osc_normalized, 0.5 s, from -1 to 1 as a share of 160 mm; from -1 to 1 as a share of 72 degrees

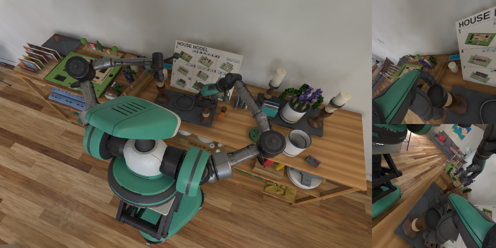R 472 -130 969, 0 0 -100, -16 99 0, 64, tips 15 7 124, 24 86 125, 7 87 126, -10 41 65, -21 39 59. L 520 177 1019, 0 0 -100, -65 -76 0, 64, tips 15 -7 124, 23 -86 126, 6 -86 126, -10 -40 66, -21 -39 59. Base. Camera -127 -265 1815, 45 20 -87, 37 -93 -2

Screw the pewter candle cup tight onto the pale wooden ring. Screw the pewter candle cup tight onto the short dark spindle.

[0.002, 0.000, 0.003, 0.001, 0.001, 0.015, -0.11, 0.000, 0.034, 0.000, -0.006, -0.032, 0.000, 0.000, -0.029, 0.000, 0.000, 0.000, 0.000, 0.000, 0.000, 0.000, 0.003, 0.000, -0.003, 0.000, -0.002, 0.015, -0.17, -0.002, -0.010, 0.000, 0.000, 0.030, -0.001, 0.000, 0.038, -0.001, 0.000, 0.000, 0.000, 0.000, 0.000, 0.000, 0.000, 0.000, 0.000]
